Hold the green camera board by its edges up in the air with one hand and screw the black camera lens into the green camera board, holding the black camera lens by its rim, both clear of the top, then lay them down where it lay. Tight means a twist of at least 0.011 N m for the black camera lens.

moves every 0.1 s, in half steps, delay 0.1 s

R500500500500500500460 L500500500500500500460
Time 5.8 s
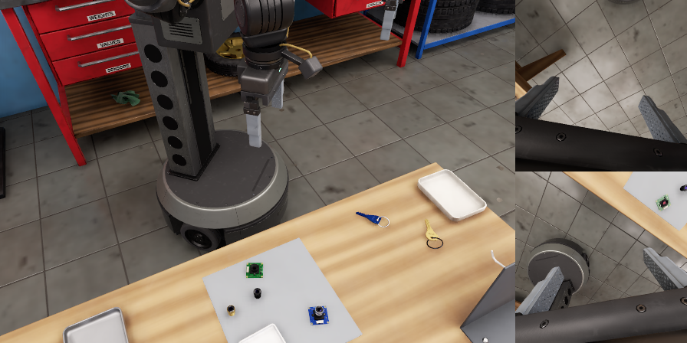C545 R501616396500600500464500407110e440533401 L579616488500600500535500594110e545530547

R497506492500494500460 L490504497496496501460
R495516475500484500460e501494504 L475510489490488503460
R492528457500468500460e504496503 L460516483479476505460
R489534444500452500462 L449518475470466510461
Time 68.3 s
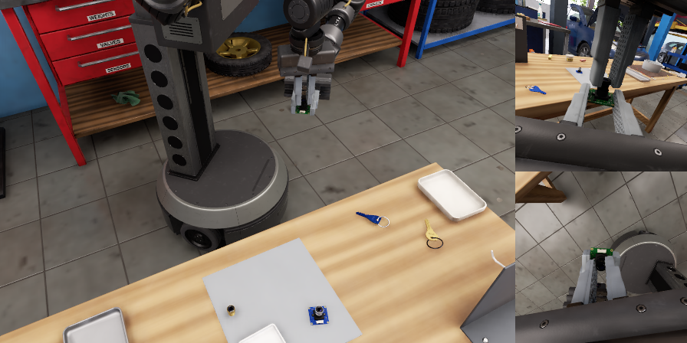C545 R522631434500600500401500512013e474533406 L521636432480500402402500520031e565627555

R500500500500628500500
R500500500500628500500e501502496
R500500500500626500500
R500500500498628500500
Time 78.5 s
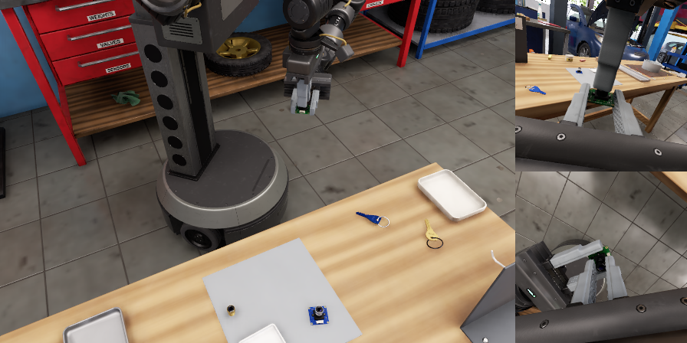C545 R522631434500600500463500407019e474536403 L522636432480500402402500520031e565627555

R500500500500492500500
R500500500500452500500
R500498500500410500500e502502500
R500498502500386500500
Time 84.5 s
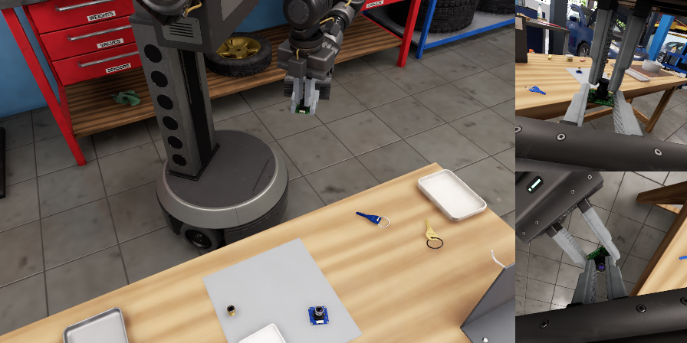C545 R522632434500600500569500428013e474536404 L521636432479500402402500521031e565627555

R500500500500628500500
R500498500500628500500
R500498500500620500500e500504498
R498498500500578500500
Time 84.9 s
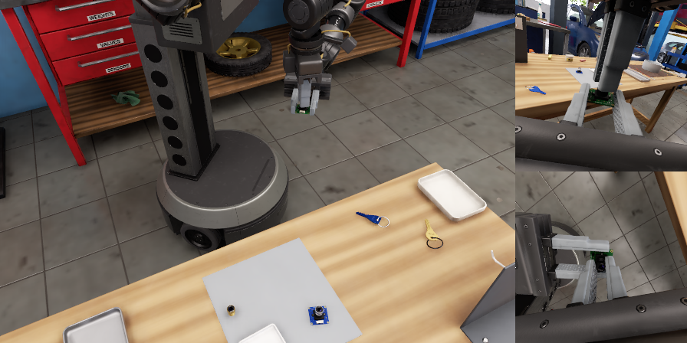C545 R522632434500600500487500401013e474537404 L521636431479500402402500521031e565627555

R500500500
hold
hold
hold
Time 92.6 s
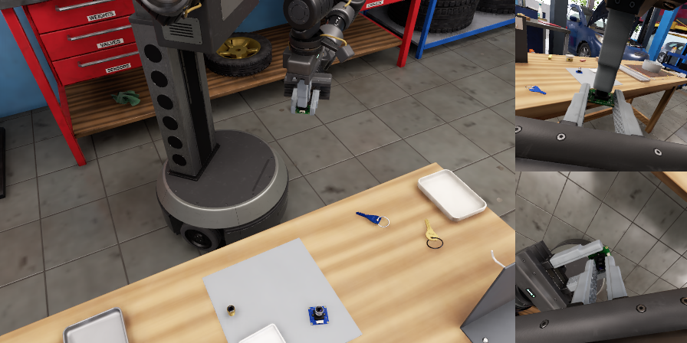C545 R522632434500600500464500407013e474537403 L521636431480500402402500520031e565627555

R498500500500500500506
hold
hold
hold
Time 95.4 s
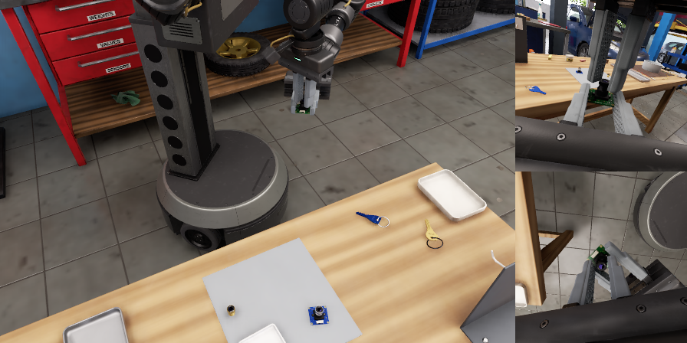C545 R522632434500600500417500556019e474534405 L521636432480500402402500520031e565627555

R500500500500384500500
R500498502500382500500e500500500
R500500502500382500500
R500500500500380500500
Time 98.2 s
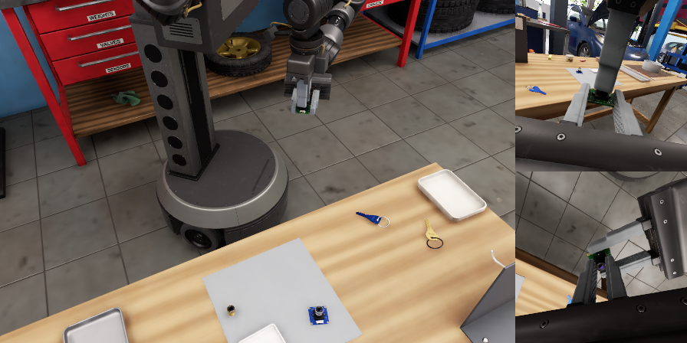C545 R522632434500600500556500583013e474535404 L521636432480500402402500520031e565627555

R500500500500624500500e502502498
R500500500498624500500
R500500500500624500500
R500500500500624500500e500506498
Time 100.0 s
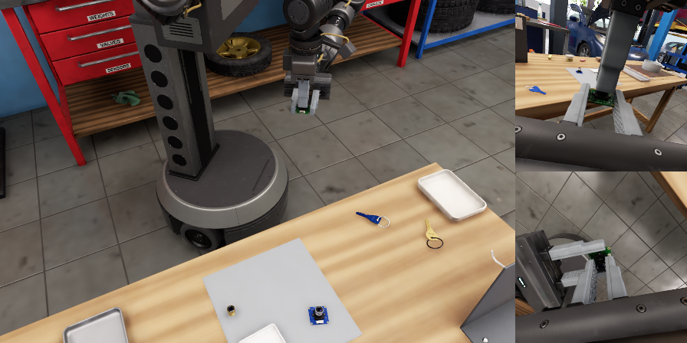C545 R522632434500600500481500402013e474537403 L521636431479500402402500521031e565627555

hold
hold
R497496492 L503500510
R493488475 L506500529
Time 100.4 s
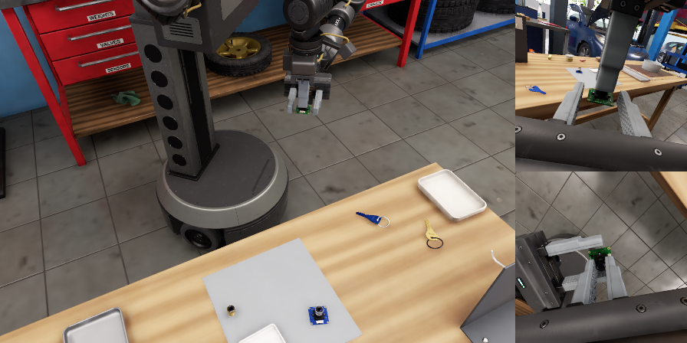C545 R522632434500600500481500402013e473537403 L521636432479500402402500521046e565627556

R488488454500502500500 L511500550
R479496433500506500500 L514498564
R470510411500516500500e440534464 L514498564
R462518394500532500500e433544461 L511500554
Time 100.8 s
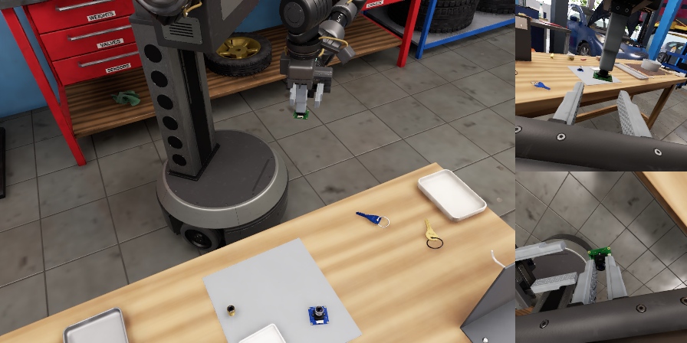C545 R519631423500600500478500402013e464540398 L524636442480500402402500520046e570628566

R457526381500548500500e432538469 L507500537
R455530371498562500500e434532477
R453530367498570502500e442532480
R452530364498576502500e453526486
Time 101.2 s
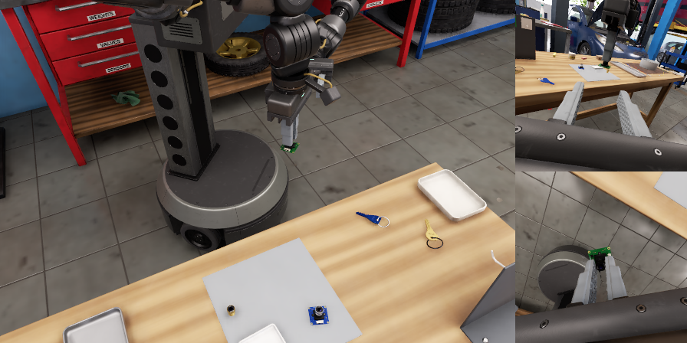C545 R510636398500600501445501416013e450548393 L525636449480500402402500520046e572628571

R451530366498574500500e463526487
R455528373498570500500e474530486
R458528379498562500500
R461528388498554502500
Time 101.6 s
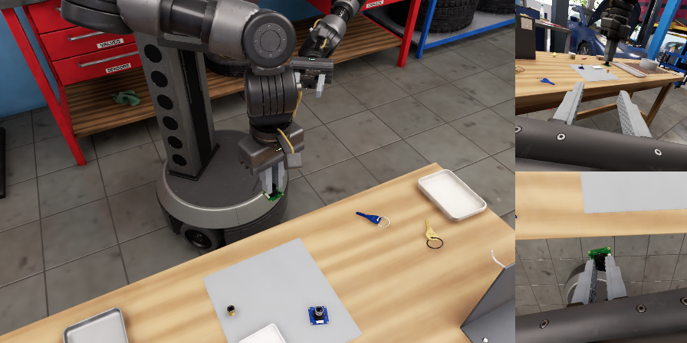C545 R500642372500600501412501453013e445554390 L525635449479500402402500521046e572628571

R467534403498542502500
R474544424498528500500
R481554445498516500500 L500500502
R488560466
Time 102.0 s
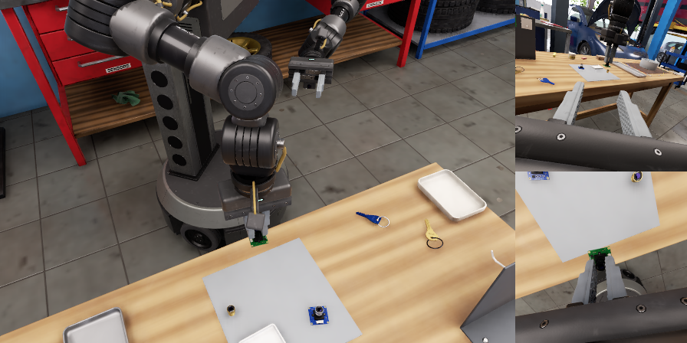C545 R494650354500600501403500477013e447560388 L525636449480500402402500520046e572628571

R496558481
R499550494
R500538498
R500528500
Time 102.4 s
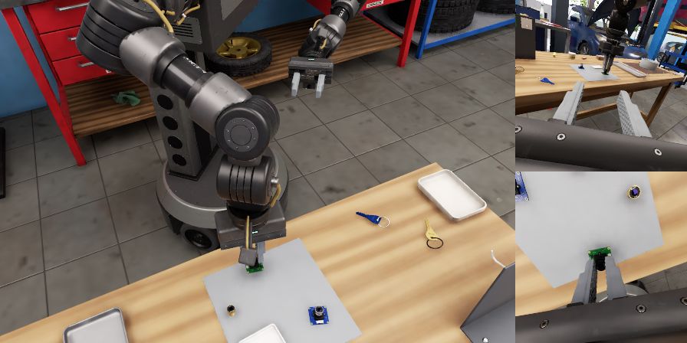C545 R493661351500600501402500479013e450565387 L525636449480500402402500520046e572628571

R500516500
hold
R502500500
hold
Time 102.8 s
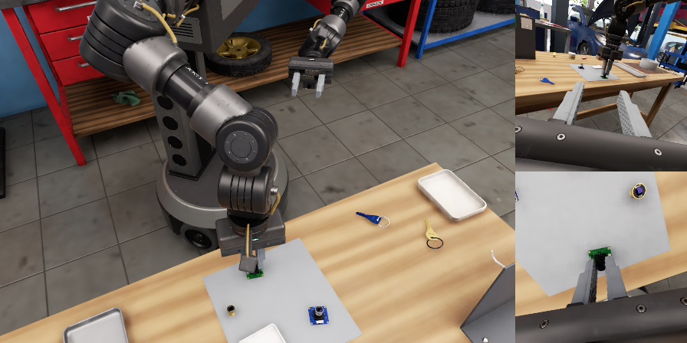C545 R493664350500600500402500479013e450566386 L525636449479500402402500521046e572628571

hold
R500500500498500500527
hold
hold
hold
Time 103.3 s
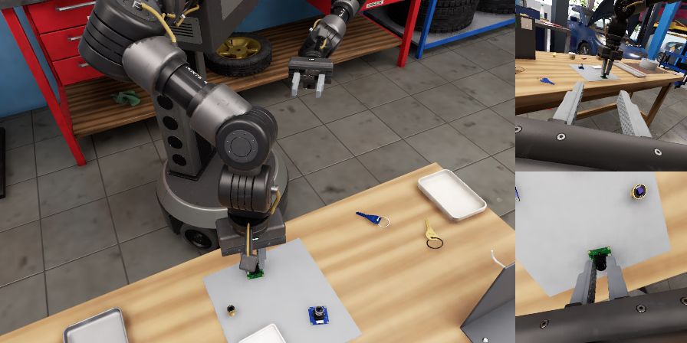C545 R493664350500600499402500479030e450566386 L525636449479500402402500521046e572628571

R500500502
hold
R500490502
R500472500
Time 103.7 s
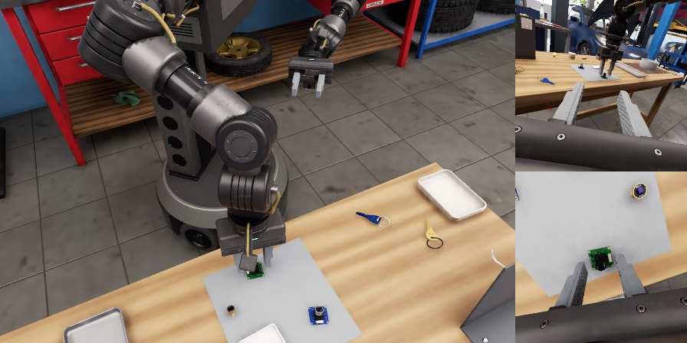C545 R493664351500600500402500479040e449566386 L525636449479500402402500521046e572628571

R500452500500500500540
R502434500500500500540
R500424500500500500540
R500422500500500500540
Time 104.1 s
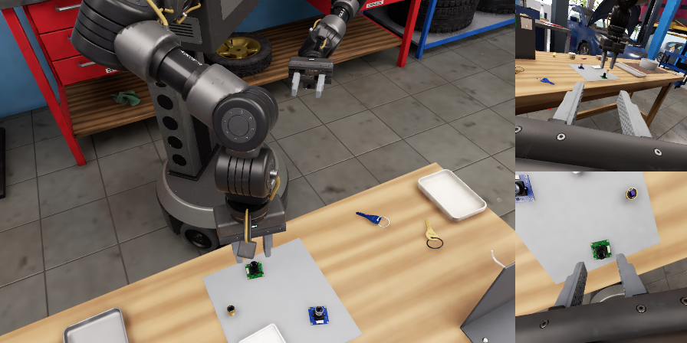C545 R493652350501600499402500479056e447560388 L525636449479500402402500521046e572628571

R500430502502500502540
R500442502502502502540
R500462500
R500484500500500500500
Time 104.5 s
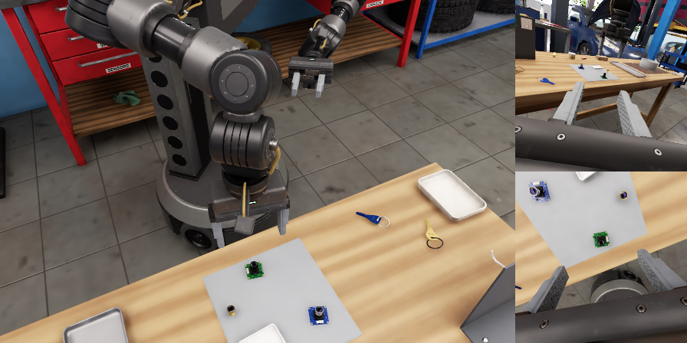C545 R493640351500600500402500479110e447554390 L525636449479500402402500521046e572628571

R500496500 L500500500
hold
hold
hold
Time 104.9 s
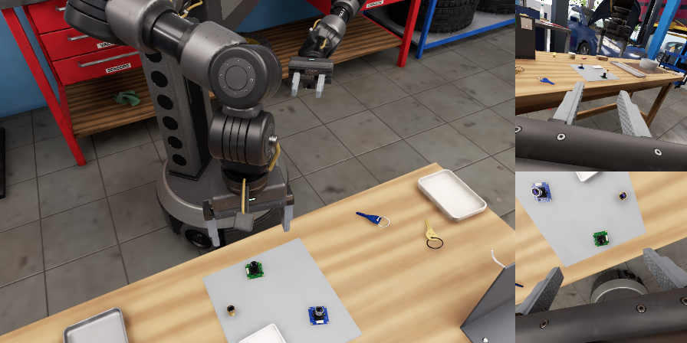C545 R493639351500600500402500479110e447554390 L525636449479500402402500521046e572628571

hold
hold
hold
hold
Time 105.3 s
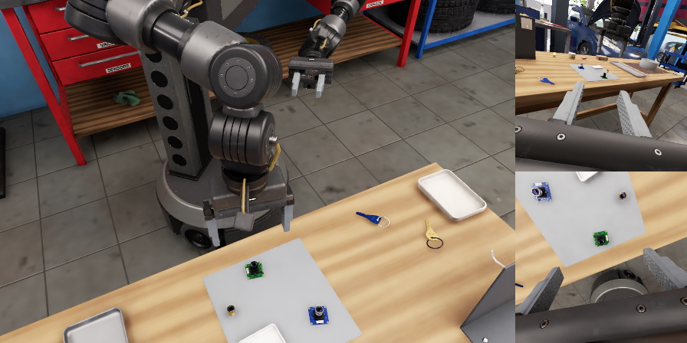C545 R493639351500600500402500479110e447554390 L525636449479500402402500521046e572628571

hold
hold
hold
hold
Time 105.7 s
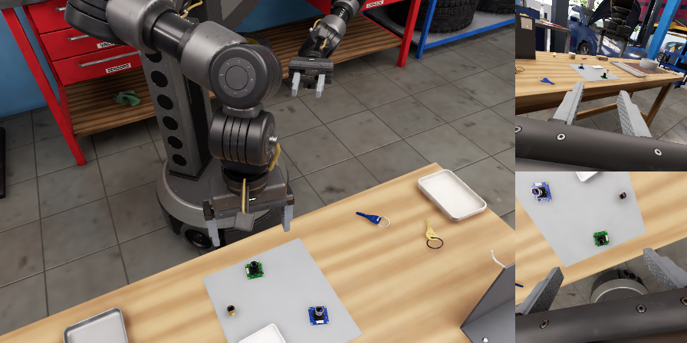C545 R493639351500600500402500479110e447554390 L525636449479500402402500521046e572628571

done
